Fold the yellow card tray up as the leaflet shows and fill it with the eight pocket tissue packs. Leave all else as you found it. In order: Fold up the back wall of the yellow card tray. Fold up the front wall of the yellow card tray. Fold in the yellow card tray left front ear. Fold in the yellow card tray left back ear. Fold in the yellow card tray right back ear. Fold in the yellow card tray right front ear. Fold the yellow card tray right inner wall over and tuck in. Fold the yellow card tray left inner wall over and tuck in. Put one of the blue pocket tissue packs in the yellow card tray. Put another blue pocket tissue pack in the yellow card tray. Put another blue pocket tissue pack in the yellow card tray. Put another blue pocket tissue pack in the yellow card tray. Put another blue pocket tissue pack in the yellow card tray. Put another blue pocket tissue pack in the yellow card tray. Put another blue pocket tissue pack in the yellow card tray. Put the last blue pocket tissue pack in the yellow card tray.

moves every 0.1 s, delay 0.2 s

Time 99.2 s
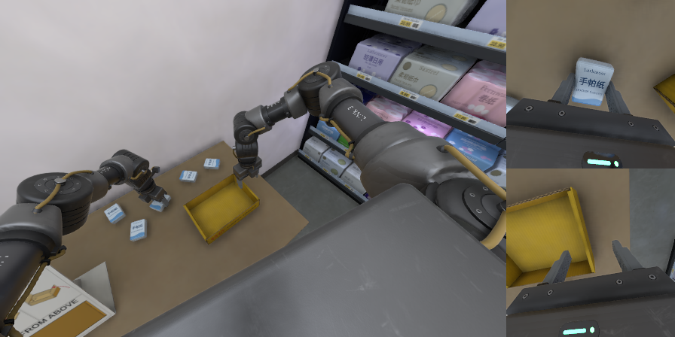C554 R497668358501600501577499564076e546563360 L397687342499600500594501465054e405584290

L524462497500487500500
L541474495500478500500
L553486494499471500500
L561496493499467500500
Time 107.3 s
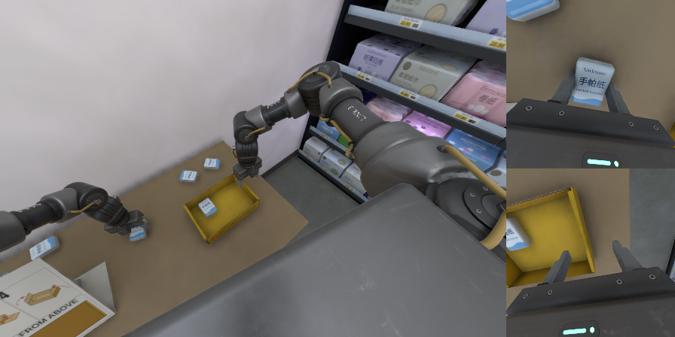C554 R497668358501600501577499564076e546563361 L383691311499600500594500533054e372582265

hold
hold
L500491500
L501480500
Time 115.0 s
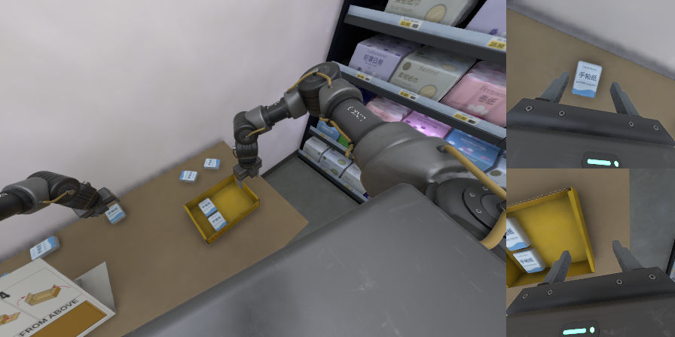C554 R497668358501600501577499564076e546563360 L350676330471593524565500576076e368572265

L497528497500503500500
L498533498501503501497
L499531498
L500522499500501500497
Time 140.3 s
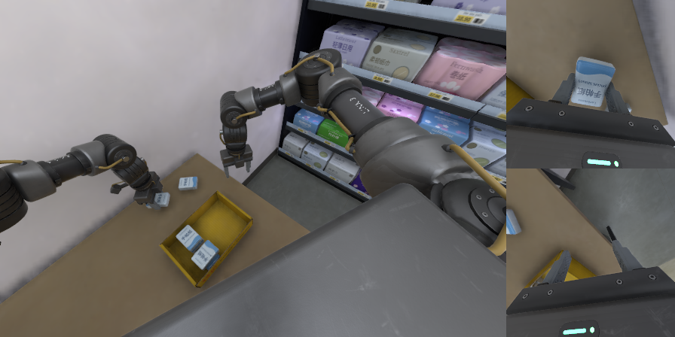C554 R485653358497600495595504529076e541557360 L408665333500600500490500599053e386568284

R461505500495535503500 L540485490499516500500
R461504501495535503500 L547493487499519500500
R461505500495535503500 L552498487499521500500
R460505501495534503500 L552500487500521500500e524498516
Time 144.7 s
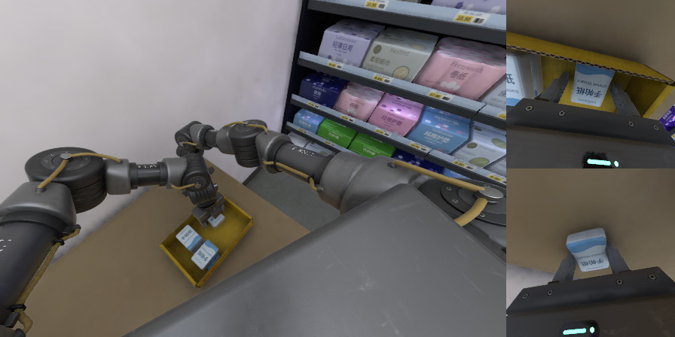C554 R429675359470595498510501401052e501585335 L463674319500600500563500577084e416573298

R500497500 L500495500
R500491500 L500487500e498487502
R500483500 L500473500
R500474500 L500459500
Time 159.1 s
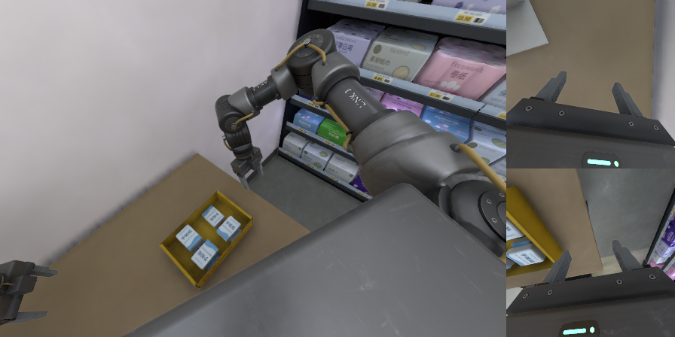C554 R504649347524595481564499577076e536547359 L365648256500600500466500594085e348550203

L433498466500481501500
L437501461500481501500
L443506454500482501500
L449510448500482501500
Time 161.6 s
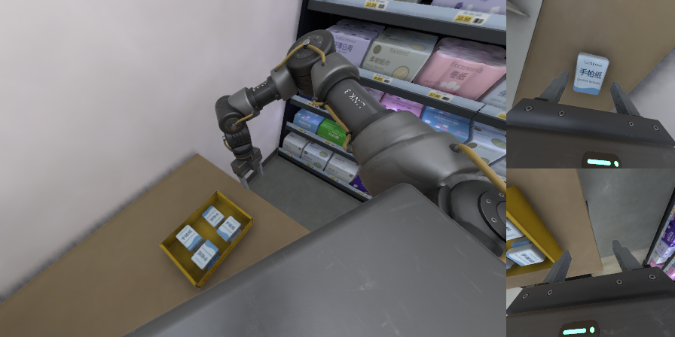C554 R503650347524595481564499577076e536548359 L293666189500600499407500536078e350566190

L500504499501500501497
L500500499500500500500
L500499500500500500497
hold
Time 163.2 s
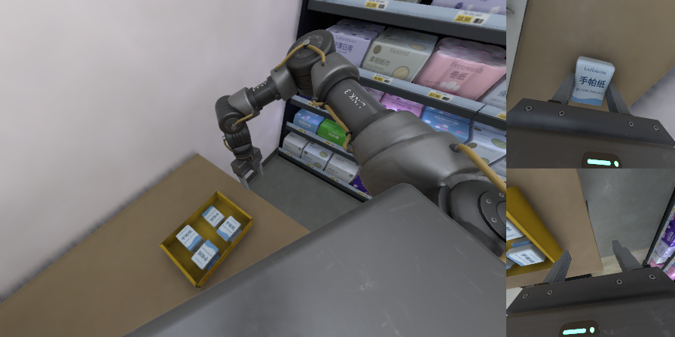C554 R504650347524595481564499577076e536548359 L294674189499600500407500537054e351570192

hold
L500498500
L500491500
L500481500
L501467501
L504458504500501500500
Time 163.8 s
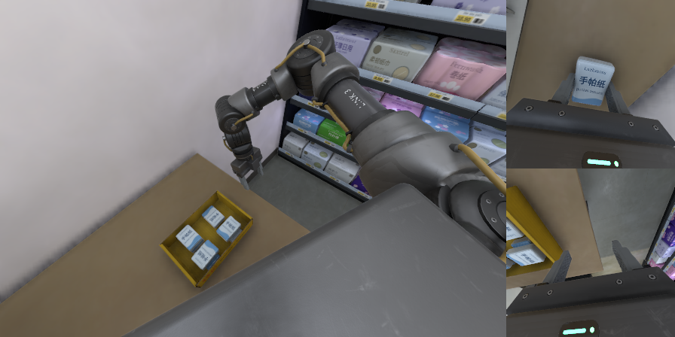C554 R504650347525595481564499577076e536548359 L294674189500600500407500537054e351570192

L512457513500504500500
L522464525500508500500
L533478538500513499500
L540490548500516499500
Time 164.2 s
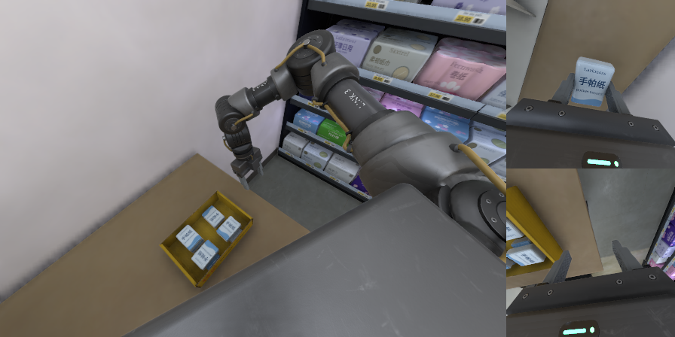C554 R504650347525595481564499577076e536548359 L295660191499600500408499538054e351560184

L544498554500518499500
L546500556500518500500
L548500556500518500500
L549500555500518500500
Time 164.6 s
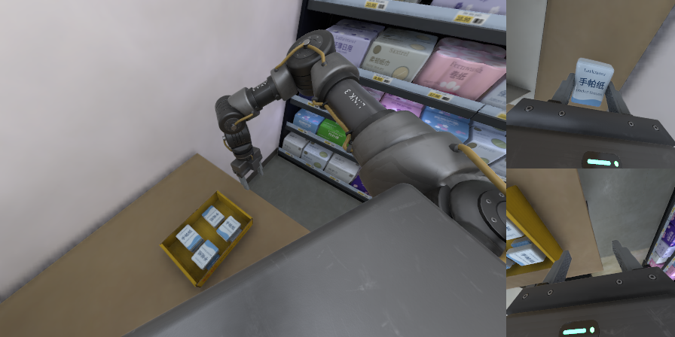C554 R504650347525595481564499577076e536548359 L308654207499600500416499555054e353556177

L552501552500519499500
L555501549500519499500
L558501545500518499500
L560500543500518499500e492498530
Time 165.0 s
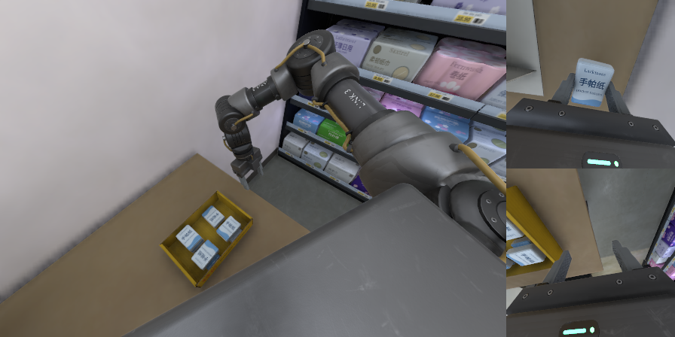C554 R503650347524595481564499577076e536548359 L326654228499600500432499573054e352556181

L562500541500518499500
L561500540500518499500
L561501539500518500500
L561501539500518500500
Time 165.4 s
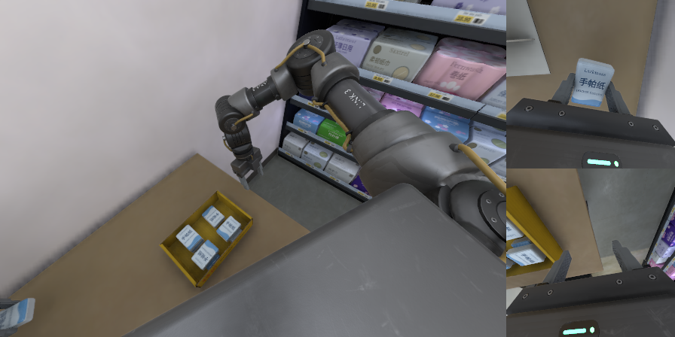C554 R504650347525595481564499577076e536548359 L346655242499600499449500586054e349556192

L563500539500519499500
L562500539500519499500e504504567
L562500539500518499500e510503573
L562500540500518500500e517505578
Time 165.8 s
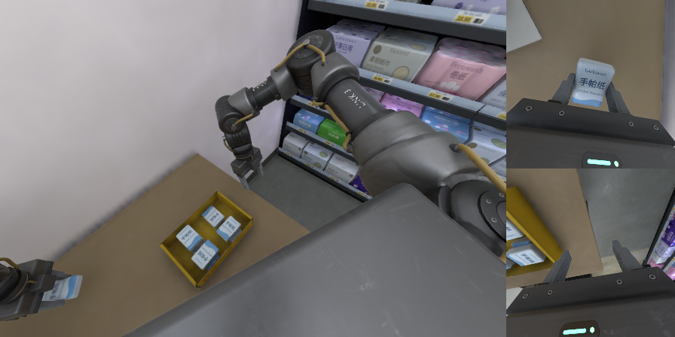C554 R504650347525595481564499577076e536548359 L372655259499600500473500596054e348558212

L562500539500518500500e523506577
L562500539500519500500e529505576
L562501539500519499500e537505574
L562501539500518499500e543503571
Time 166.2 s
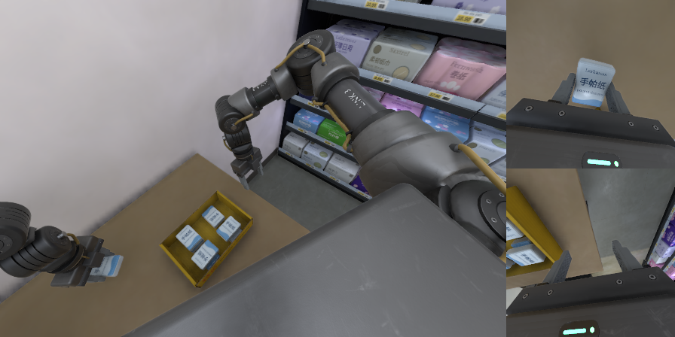C554 R504650347525595481564499577076e536548359 L395655274499600500497500600054e353560240

L562500539500518499500e548494568
L562500539500518500500e554492565
L561500539500518500500
L561500539500518500500
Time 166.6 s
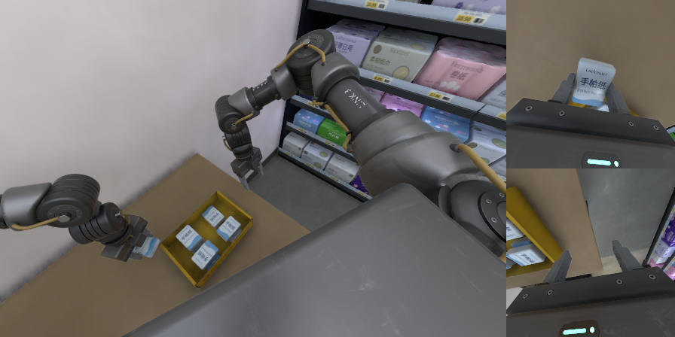C554 R504650347525595481564499577076e536548359 L415655287499600499518501598054e368560268

L561499539500518499500
L561500538500518500500
L557500536500517500500e557498531
L552500532501515500500
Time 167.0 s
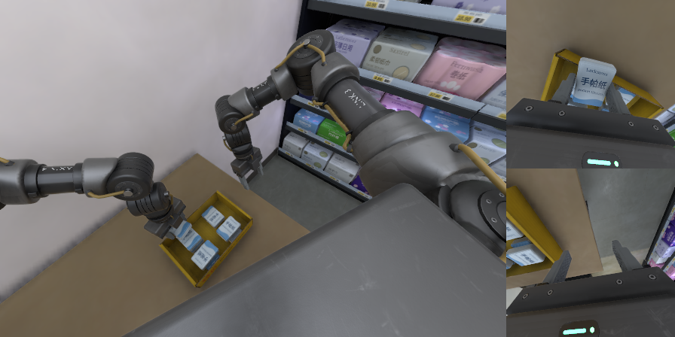C554 R503650347524595481564499577076e536548359 L441655304499600499543501590054e390560288

L540500526501512499500
L528500518501509499500
L514500509
hold
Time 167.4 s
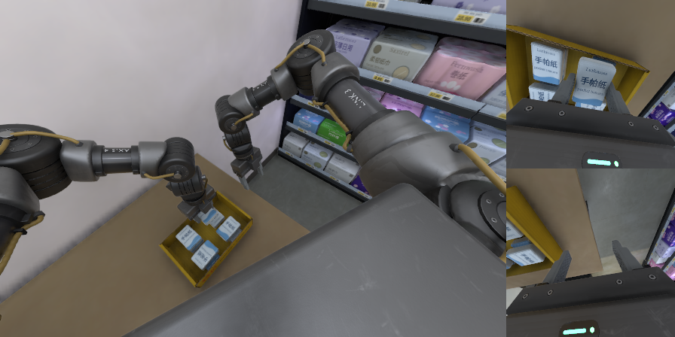C554 R503650346524595481564499577076e536548359 L460656316499600499560501580054e410560298

L500500500
hold
hold
L499509500
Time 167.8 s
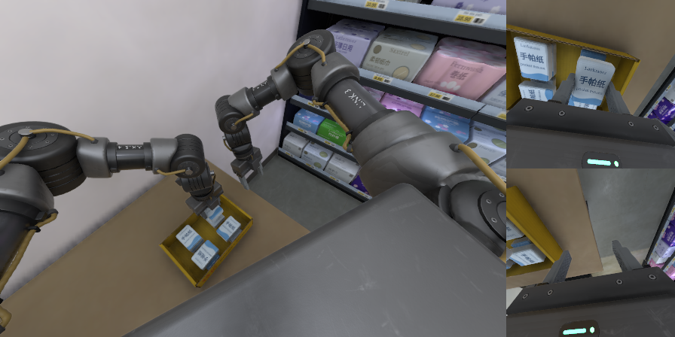C554 R504650347524595481564499577076e536548359 L464656318500600500564500577054e414560299

L498519500
L498528499
L499528500
L500524499
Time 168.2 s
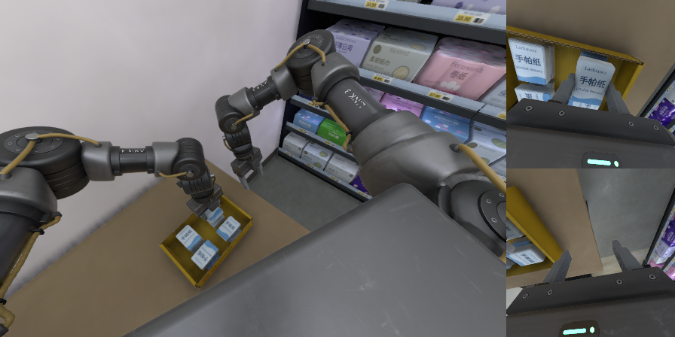C554 R503650347524595481564499577076e536548359 L464659318500600500564500577054e414562299

L500517500
L501509500
L500504500
hold
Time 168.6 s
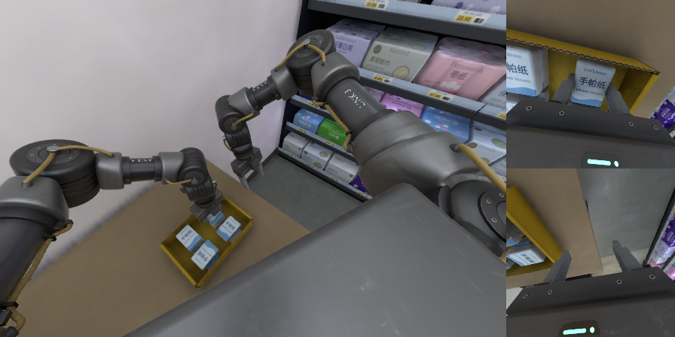C554 R503650347524595481564499577076e536548359 L463668318500600500563500577054e415569298

hold
hold
L500500500500500501522
hold
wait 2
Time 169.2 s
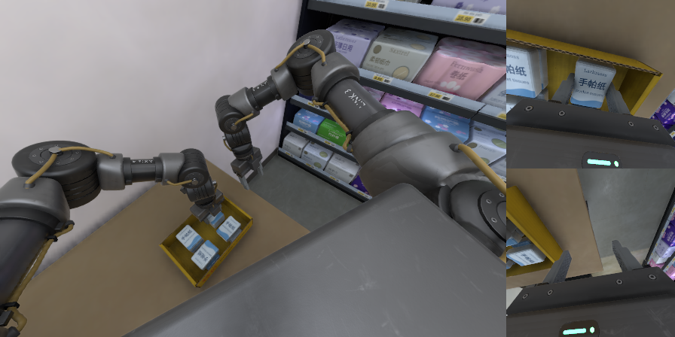C554 R503650347524595481564499577076e536548359 L463669318500600500564500577054e415570298

L500496500
L500490500
L499479499
L498468497
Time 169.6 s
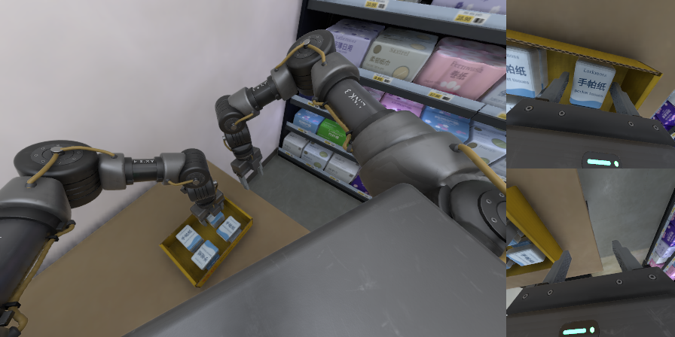C554 R503650347524595481564499577076e536548359 L463669318499600500564501577076e416569299

L494460492e486470499
L486459483e479468496
L480463475e471469491
L476469472e472466490
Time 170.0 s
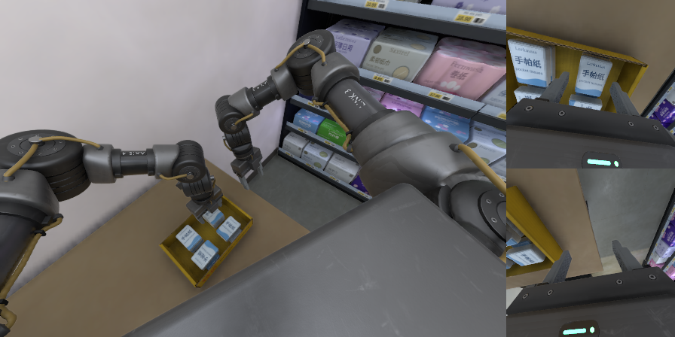C554 R503650347524595481564499577076e536548359 L463658317499600500564500577076e413562299

L479475475e478467491
L484482481499500500500e483476492
L491489488e491487495
hold
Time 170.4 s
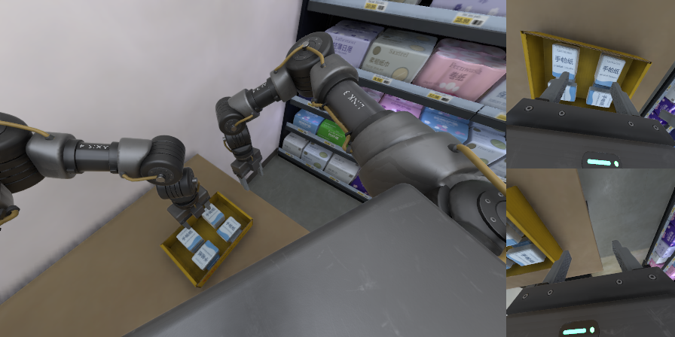C554 R504651347525595481564499577076e536549359 L456648309499600501564500577076e403551296

hold
L500501499
hold
hold
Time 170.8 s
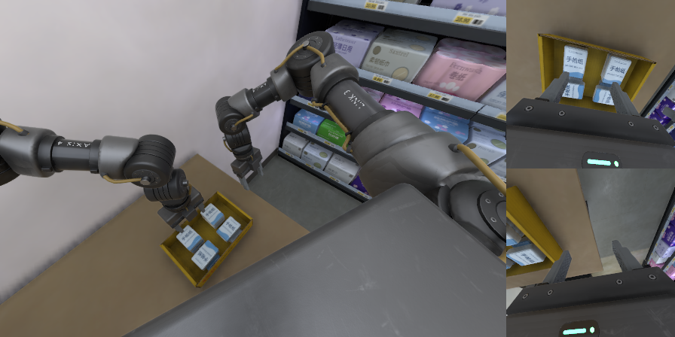C554 R504651347524595481564499577076e536548359 L452644305499600500564501577076e400547294

hold
hold
hold
hold
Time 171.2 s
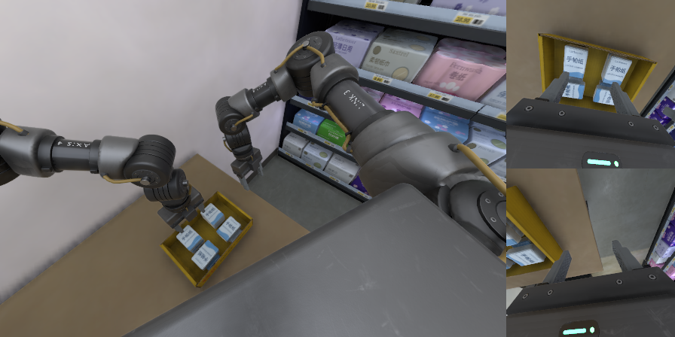C554 R503651347524595481564499577076e536548359 L452644305499600500564501577076e400547294

hold
hold
hold
hold
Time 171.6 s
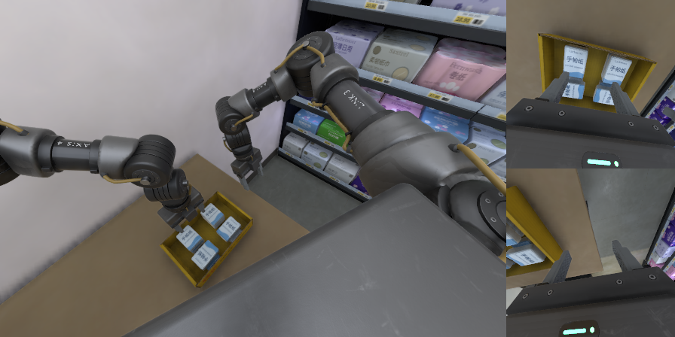C554 R503651347524595481564499577076e536548359 L452644305499600500564501577076e400547294

done
